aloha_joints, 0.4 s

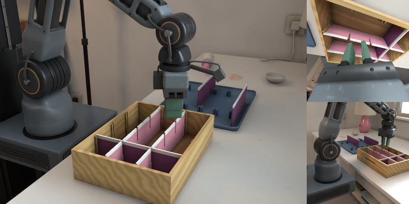R joints 1 11 110 -1 60 -27, 459 -11 120, -1 -1 -100, 44 -90 0, 20. Torso joints 363. Base. Camera 716 -678 440, -39 84 -39, 91 42 0
[0.024, 0.183, 1.923, -0.009, 1.044, -0.478, 0.21, 0.363, 0.000, 0.000, 0.000]

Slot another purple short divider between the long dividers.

[-0.169, 0.289, 1.785, -0.005, 1.074, -0.598, 0.21, 0.363, 0.000, 0.000, 0.001]
